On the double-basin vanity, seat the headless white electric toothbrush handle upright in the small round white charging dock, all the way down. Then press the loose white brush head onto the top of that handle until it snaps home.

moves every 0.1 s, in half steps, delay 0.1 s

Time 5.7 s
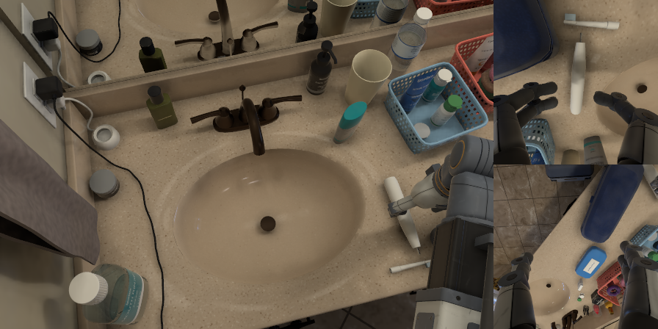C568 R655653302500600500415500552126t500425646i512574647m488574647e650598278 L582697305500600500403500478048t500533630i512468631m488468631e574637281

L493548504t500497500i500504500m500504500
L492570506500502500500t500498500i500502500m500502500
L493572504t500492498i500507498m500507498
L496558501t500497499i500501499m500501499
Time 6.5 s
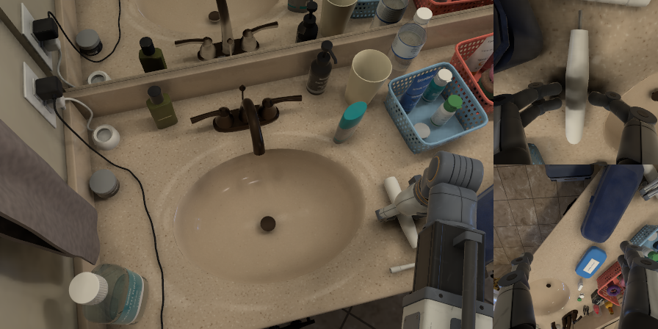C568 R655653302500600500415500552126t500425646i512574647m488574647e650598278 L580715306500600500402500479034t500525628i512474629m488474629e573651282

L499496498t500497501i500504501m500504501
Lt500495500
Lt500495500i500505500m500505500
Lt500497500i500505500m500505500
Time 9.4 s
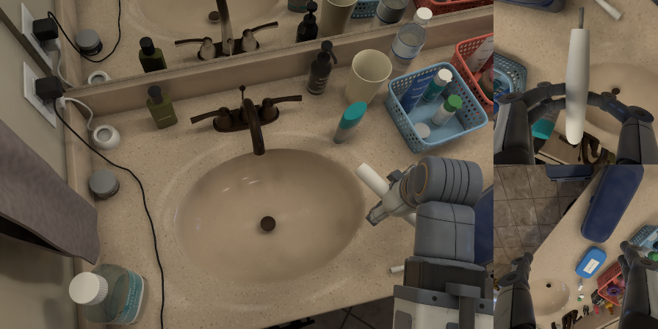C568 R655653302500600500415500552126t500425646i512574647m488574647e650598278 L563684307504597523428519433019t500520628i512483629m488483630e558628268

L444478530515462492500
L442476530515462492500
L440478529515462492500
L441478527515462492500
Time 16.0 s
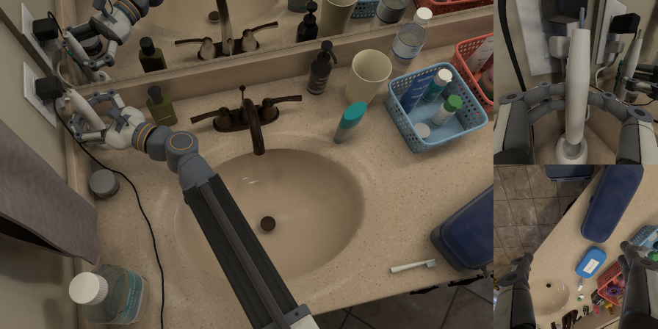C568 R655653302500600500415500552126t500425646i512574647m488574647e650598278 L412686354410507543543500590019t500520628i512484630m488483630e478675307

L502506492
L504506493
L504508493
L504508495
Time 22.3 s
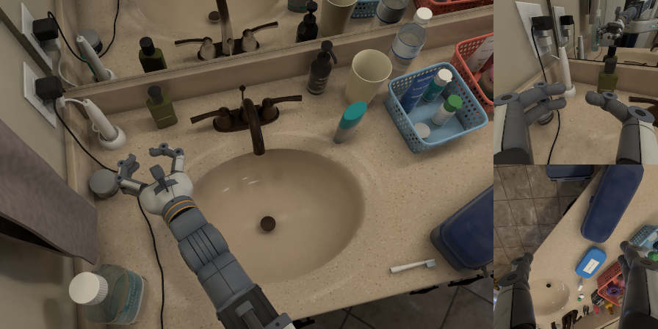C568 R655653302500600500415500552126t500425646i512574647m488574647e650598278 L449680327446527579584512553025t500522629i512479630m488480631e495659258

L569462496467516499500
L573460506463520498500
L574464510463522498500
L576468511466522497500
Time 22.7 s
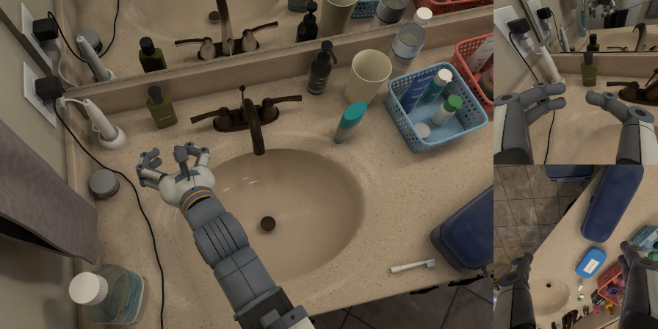C568 R655653302500600500415500552126t500425646i512574647m488574647e650598278 L462674327455545577589521540026t500522629i512479631m488479631e501646257

L581470506466524497500
L587472499468526497500
L591476494467526499500
L594482489469528500500
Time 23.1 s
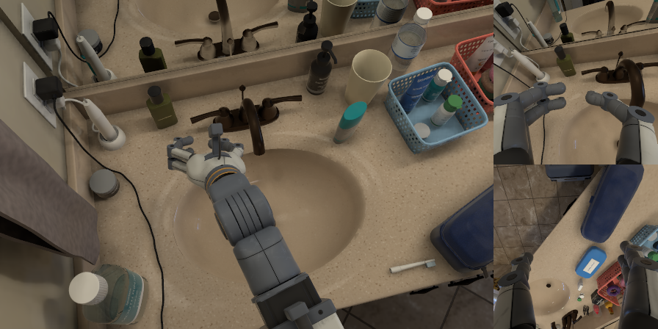C568 R655653302500600500415500552126t500425646i512574647m488574647e650598278 L479669327468563571594527519026t500522629i512479631m488479631e508634261

L595484485469528500500
L599488480469530498500
L600492476471530498500
L601496474471532498500
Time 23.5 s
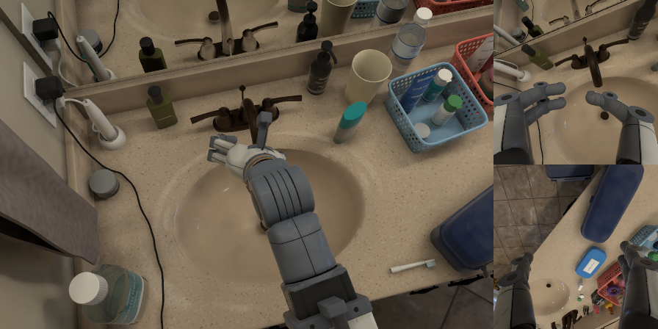C568 R655653302500600500415500552126t500425646i512574647m488574647e650598278 L499667324481577560596528494026t500522629i512479631m488479631e517625264

L601498472473532499500
L600502470473532499500
L598506467473532501500
L596512467473534501500
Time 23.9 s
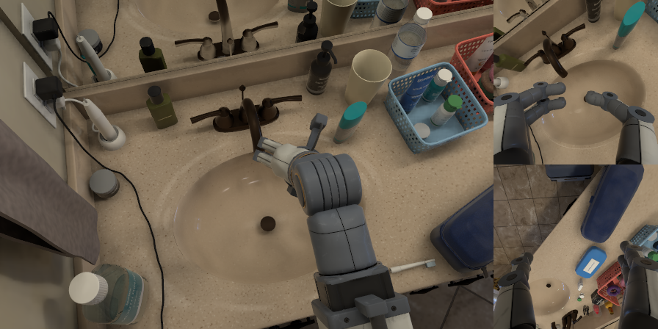C568 R655653302500600500415500552126t500425646i512574647m488574647e650598278 L519668318492587548592525469026t500522629i512479631m488479631e527620265

L597516465475534499500
L593520464475534499500
L592524461475534499500
L590528461475536499500
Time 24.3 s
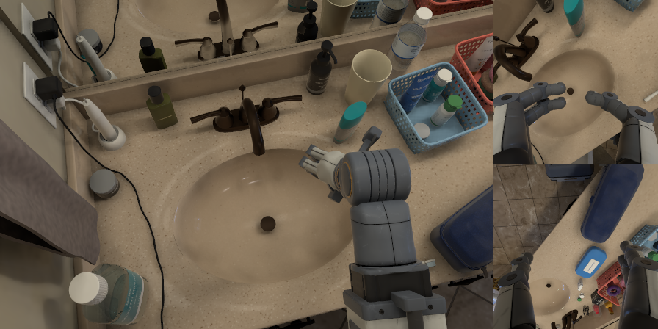C568 R655653302500600500415500552126t500425646i512574647m488574647e650598278 L538672311501594533581519445026t500522629i512479631m488479631e537620266

L587532458477536500500
L583532457477536500500
L581532454477534500500
L578534451477534500500
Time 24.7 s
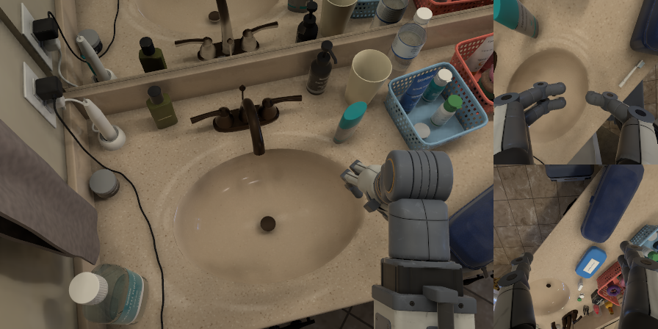C568 R655653302500600500415500552126t500425646i512574647m488574647e650598278 L555678302506598516565508424026t500522629i512479631m488479631e548623268

L575534446479536500500
L572534443479536502500
L570538443479536502500
L566552442479536502500
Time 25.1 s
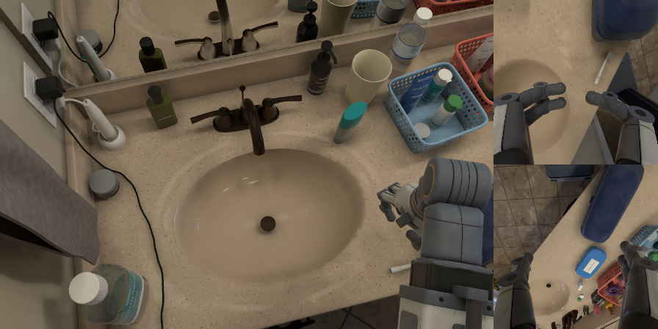C568 R655653302500600500415500552126t500425646i512574647m488574647e650598278 L570686292507600500544497410026t500522629i512479631m488479631e559628267

L555568443481532501500
L541586449485526500500
L524590459490518499500
L508574471
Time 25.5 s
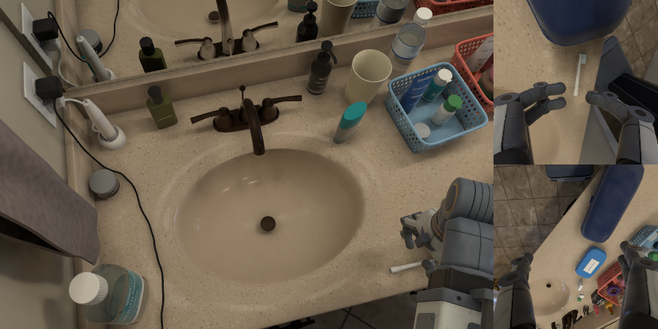C568 R655653302500600500415500552126t500425646i512574647m488574647e650598278 L580701281504599487525486404026t500522629i512479631m488479631e569638265

L499546483
L496520493
hold
hold
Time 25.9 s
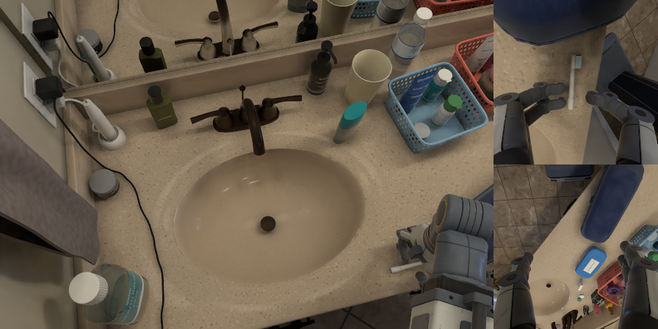C568 R655653302500600500415500552126t500425646i512574647m488574647e650598278 L581710278504599486523485404026t500522629i512479631m488479631e570647263

hold
hold
hold
L499498498
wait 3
L498500499t500499500i500501500m500501500
L498504499499502502500t500494497i500504498m500505498
L496508501501504502500t500499500i500501500m500501500
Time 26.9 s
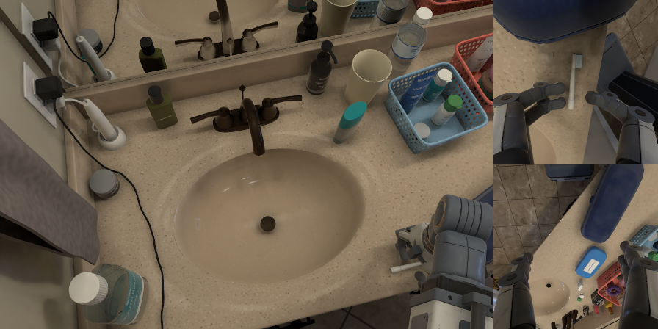C568 R655653302500600500415500552126t500425646i512574647m488574647e650598278 L580710278504599486523485404025t500521629i512479631m488480631e570647263

L496508501t500494497i500505498m500505498
L496508499502504501500t500500502i500501501m500500501
L499510498t500497499i500503499m500503499
L501510498t500502501i500499501m500500501
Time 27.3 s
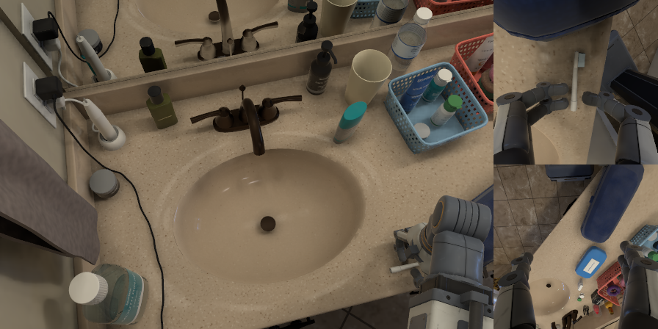C568 R655653302500600500415500552126t500425646i512574647m488574647e650598278 L580712278502599486521486403017t500517628i512483630m488483630e570649263

L501510498t500501501i500500501m500499501
L501510498
L501510498
L501510498
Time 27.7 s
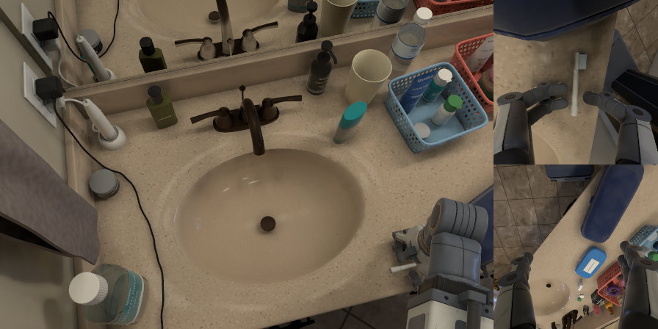C568 R655653302500600500415500552126t500425646i512574647m488574647e650598278 L580715278502599486521486403019t500518629i512483631m488483631e570651263

L501510498
L501496498
hold
Li500499501
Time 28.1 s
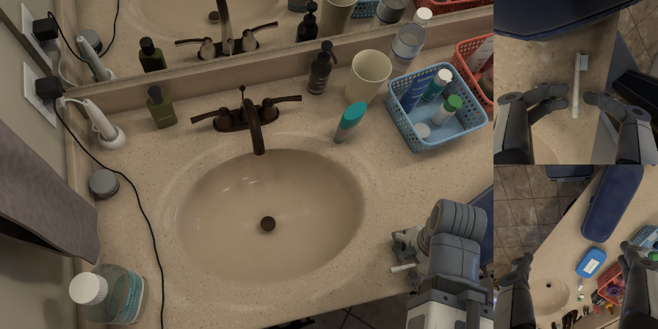C568 R655653302500600500415500552126t500425646i512574647m488574647e650598278 L580715279502599487521487403018t500518630i512483630m488483630e570651263

hold
L499498498
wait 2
L499502498
Lt500495500i500505500m500505500
L499502498
Lt500495500
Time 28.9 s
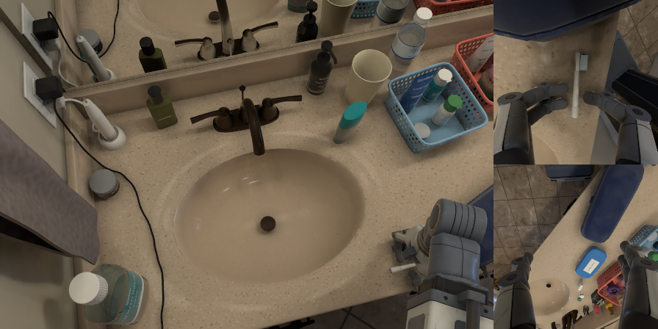C568 R655653302500600500415500552126t500425646i512574647m488574647e650598278 L580716278502599487521486403017t500517630i512484630m488483630e570651263

Lt500496500i500504501m500504501
Li500504501m500504501
Lt500497500i500504501m500504501
Lt500501499i500505500m500502500
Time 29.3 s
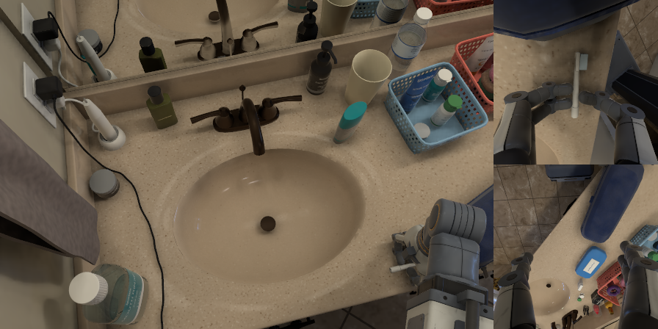C568 R655653302500600500415500552126t500425646i512574647m488574647e650598278 L580716279502599487521486403006t500512630i512489630m488489630e570651263

Lt500495496i500504498m500504498
Lt500489492i500508495m500509495
Lt500490494i500505496m500507496
Lt500493497i500504498m500505498
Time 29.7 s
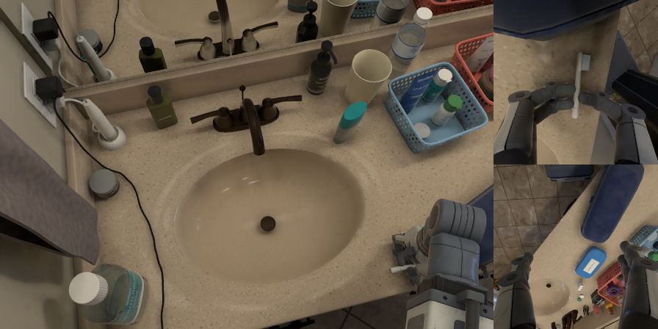C568 R655653302500600500415500552126t500425646i512574647m488574647e650598278 L580716278502599486521486403002t500511628i512492630m488491630e570652263

hold
Lt500494497
hold
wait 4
L496498522510500501500
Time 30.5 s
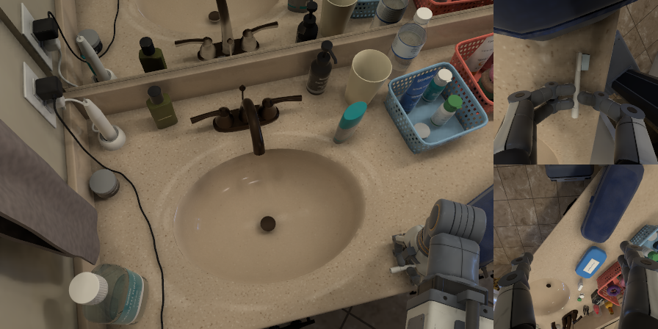C568 R655653302500600500415500552126t500425646i512574647m488574647e650598278 L580716278502599486520486403002t500511629i512492630m488491630e570652263

L493496540520502502500t500495498i500503498m500504498
L492496535518502503500t500498499i500501499m500501499
L496496513t500501500i500499500m500499500
Lt500502500i500498500m500498500
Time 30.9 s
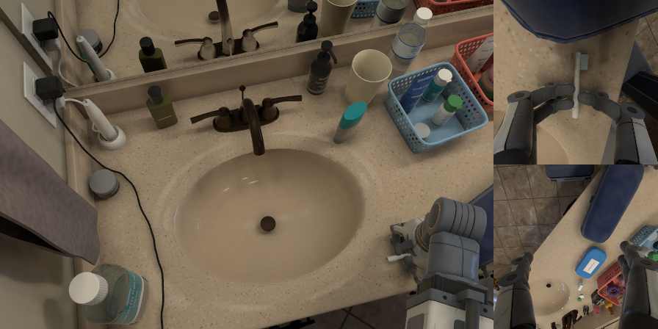C568 R655653302500600500415500552126t500425646i512574647m488574647e650598278 L578716284501600496520495402003t500511629i512491630m488490630e570651263

Lt500504500i500497500m500497500
Lt500505500i500496500m500496500
Li500495500m500495500
Li500495500
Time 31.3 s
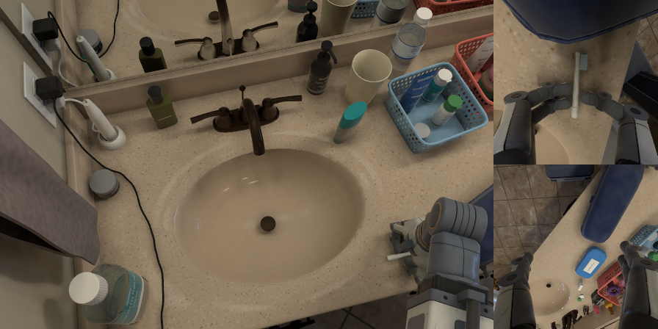C568 R655653302500600500415500552126t500425646i512574647m488574647e650598278 L579715284501600496520496402011t500516629i512488630m488487630e570651263

hold
Lt500501500
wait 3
L501500498500502500500t500501500i500499500m500498500
L501502498
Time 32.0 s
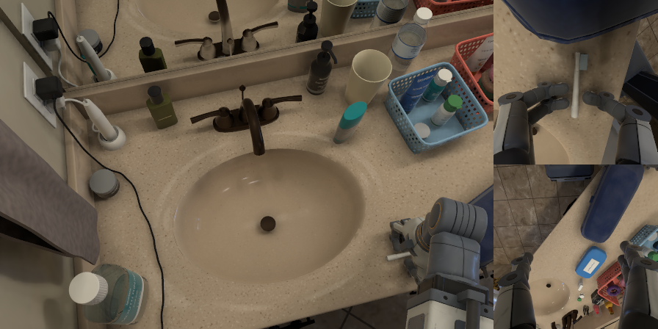C568 R655653302500600500415500552126t500425646i512574647m488574647e650598278 L579716284501600496520496402017t500517629i512483630m488484630e570651263

L501506498
L499508498
L501496498i500499501m500499501
Li500499502m500499502
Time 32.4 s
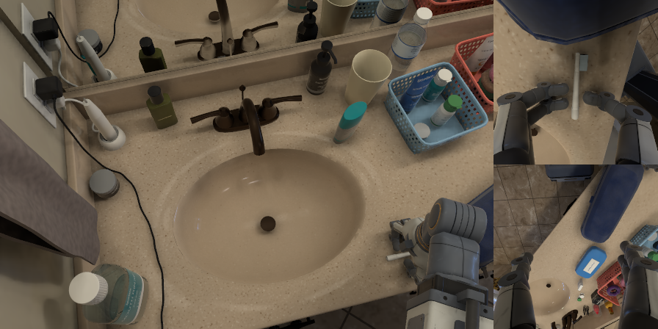C568 R655653302500600500415500552126t500425646i512574647m488574647e650598278 L579716284501600496519496402018t500518629i512483629m488483629e570652263

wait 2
L499498498
hold
L499500498
hold
L499502498t500495500i500505500m500505500
hold
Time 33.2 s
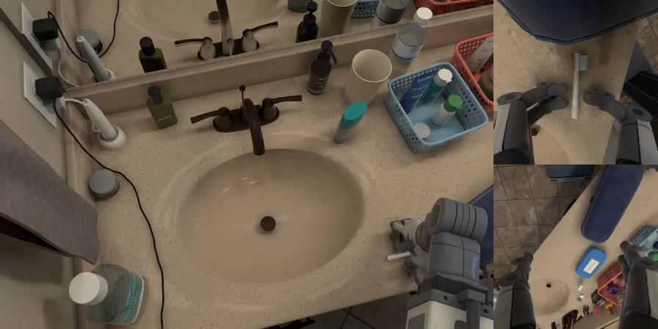C568 R655653302500600500415500552126t500425646i512574647m488574647e650598278 L579716284501600496519496402019t500518629i512482631m488482631e570651263

Li500505500m500505500
Lt500497500i500505500m500505500
Lt500497500i500505500m500504500
Lm500504500
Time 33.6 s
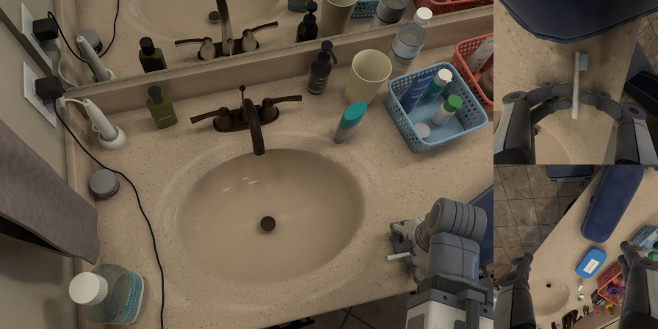C568 R655653302500600500415500552126t500425646i512574647m488574647e650598278 L578716284501600496519496402009t500513629i512488630m488488630e570651263

Lt500502501i500504501m500504501
Lt500497498i500502499m500502499
Lt500490493i500507496m500507496
Lt500484488i500511492m500511492
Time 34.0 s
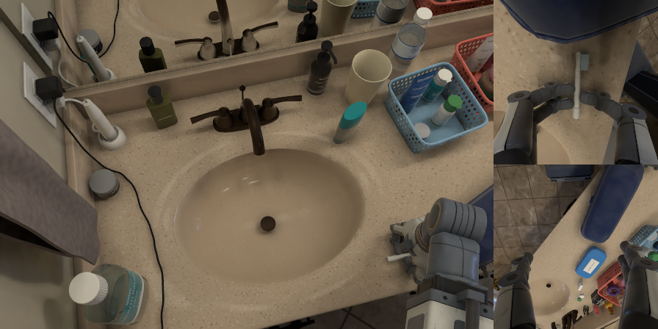C568 R655653302500600500415500552126t500425646i512574647m488574647e650598278 L578716284501600496519496402004t500513629i512491630m488491630e570651263

Lt500485489i500512493m500512493
Lt500485491i500513493m500513493
L501498498
hold
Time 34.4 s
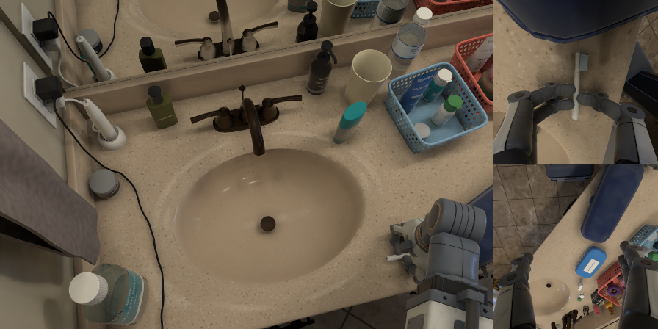C568 R655653302500600500415500552126t500425646i512574647m488574647e650598278 L579716284501600496519496402001t500510628i512492629m488491629e570652263

hold
L498478506502498501500
L494452515502494501500
L480422526504484501500
L468406535508476500500
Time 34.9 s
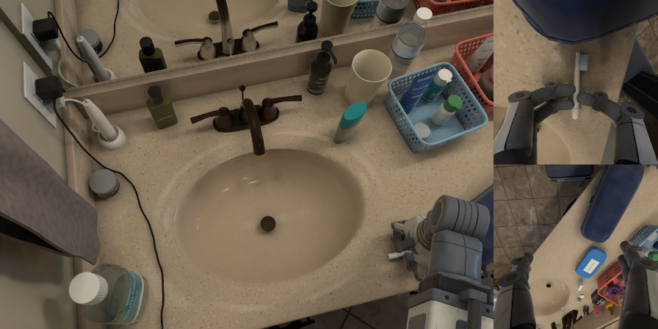C568 R655653302500600500415500552126t500425646i512574647m488574647e650598278 L578712286501600497520496402001t500510628i512492630m488492630e570648264

L450410544513470499500
L437424553517466499500
L428440557519464497500
L424450556524466496500
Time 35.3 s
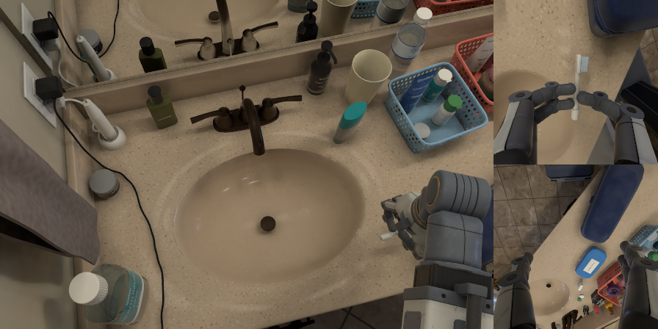C568 R655653302500600500415500552126t500425646i512574647m488574647e650598278 L569696295501600504539503408001t500510629i512492630m488491630e563636268

L421456553524466494500
L418458550524466496500
L416458547526466497500i500513491m500514492
L415460545526468497500
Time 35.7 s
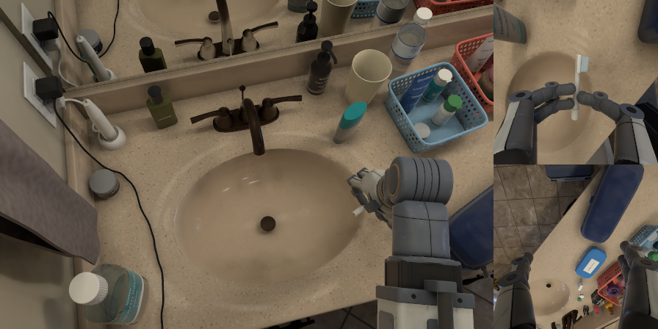C568 R655653302500600500415500552126t500425646i512574647m488574647e650598278 L554687306502598520560515421001t500510629i512492630m488491630e550630269

L412460540526468497500
L411460537526466497500
L411460536527466499500
L410460533527468499500
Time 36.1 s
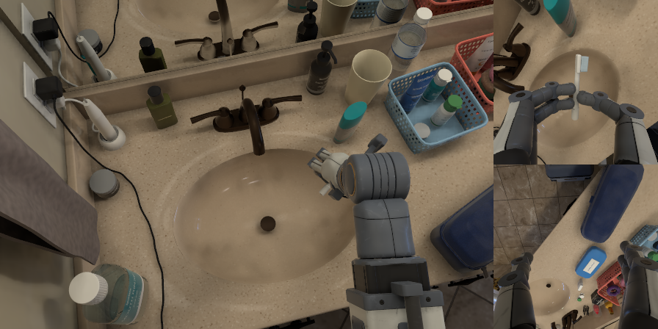C568 R655653302500600500415500552126t500425646i512574647m488574647e650598278 L536679316498593536576525440001t500510629i512492630m488491630e539626268

L408462531527470499500
L410464527530470498500
L410464525530470498500
L411464523530470498500
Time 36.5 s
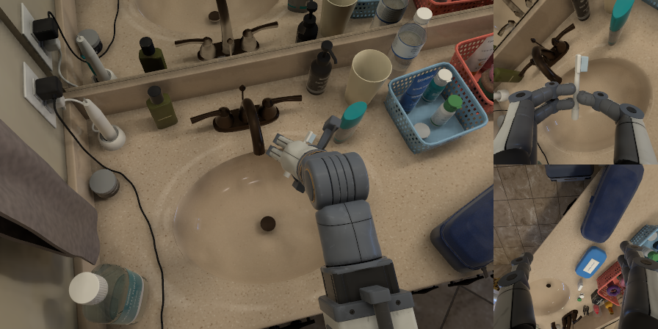C568 R655653302500600500415500552126t500425646i512574647m488574647e650598278 L518672323490585552587532463001t500510629i512492630m488491630e528624267

L409464520531470500500
L410466518531472500500
L413470515533472501500
L413472513534474499500
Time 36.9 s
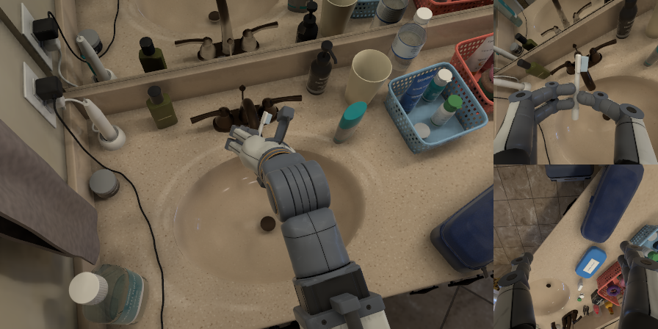C568 R655653302500600500415500552126t500425646i512574647m488574647e650598278 L500665328479573565593536489001t500510629i512492630m488491630e519624264

L416474510534474499500
L417476508535476499500
L422480505535476501500
L424484504535478501500
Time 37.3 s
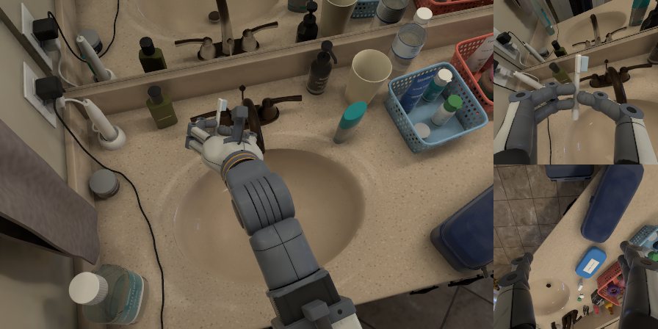C568 R655653302500600500415500552126t500425646i512574647m488574647e650598278 L482660331468557575593535513001t500510629i512492630m488491630e511628262

L427486501537480500500
L431492495539480501500
L434496490539482501500
L439496489539484502500
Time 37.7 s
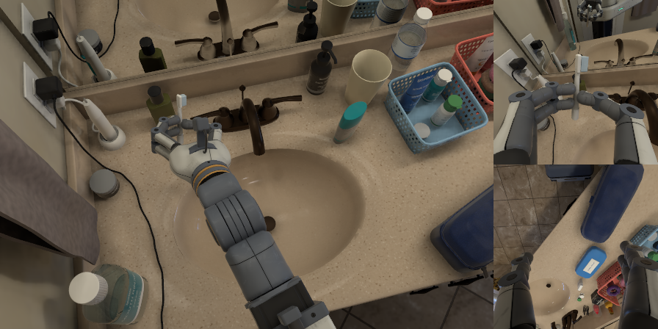C568 R655653302500600500415500552126t500425646i512574647m488574647e650598278 L467657332456537582589528535001t500510629i512492630m488491630e505635260

L435496494539484502500
L432496504539486502500
L424496518539488502500
L418496525539488502500
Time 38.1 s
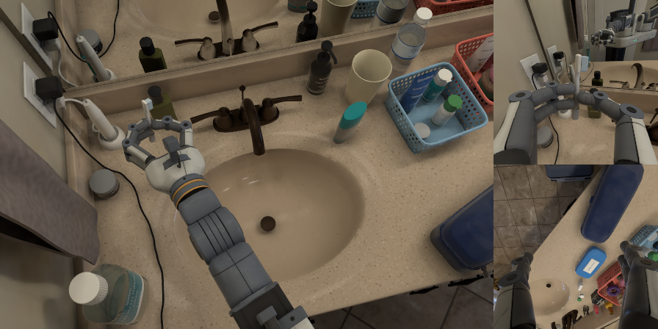C568 R655653302500600500415500552126t500425646i512574647m488574647e650598278 L454656332447515584585518550001t500510629i512492630m488491630e499645259

L429494524527486501500i500514490m500514491
L448494517515482500500
L461494512507482498500
L463496513504482495500
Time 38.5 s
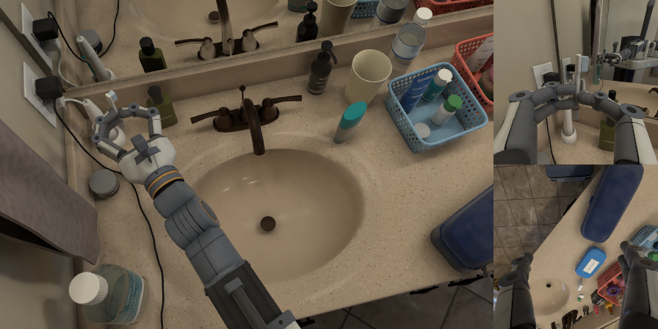C568 R655653302500600500415500552126t500425646i512574647m488574647e650598278 L440655337440499580579508560001t500510629i512492630m488491630e490652267

L454498523504480495500
L438500537504474495500
L430506549504474495500
L434510557504480495500
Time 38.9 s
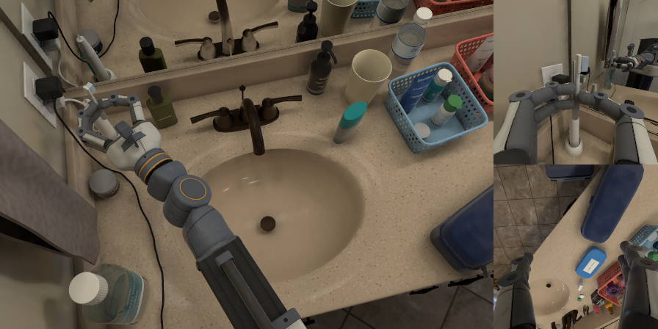C568 R655653302500600500415500552126t500425646i512574647m488574647e650598278 L430656341429499570570504571001t500510629i512492630m488492630e486653277

L451510549502488499500
L469508537500494500500
L484502520
hold
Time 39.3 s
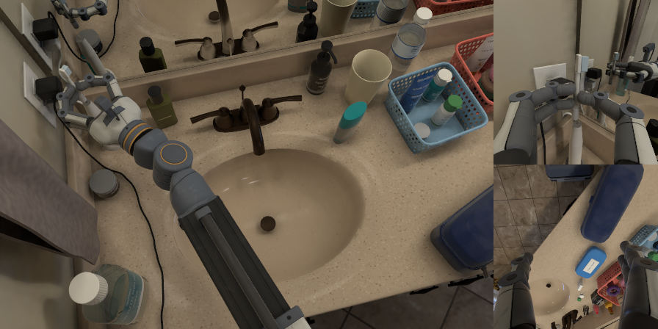C568 R655653302500600500415500552126t500425646i512574647m488574647e650598278 L419658351422499563563502578001t500510629i512492630m488492630e479655291

hold
hold
hold
hold
